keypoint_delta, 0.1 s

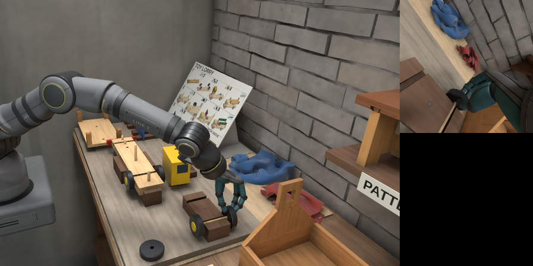R 103 501 677, 6 98 -20, 90 3 44, 12, tips 13 27 104, 18 51 105, 3 52 105. Camera 576, 2 41 91, 100 -6 0

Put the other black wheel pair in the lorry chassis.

R500500500511500505489500495t502514496i500493498m500497499
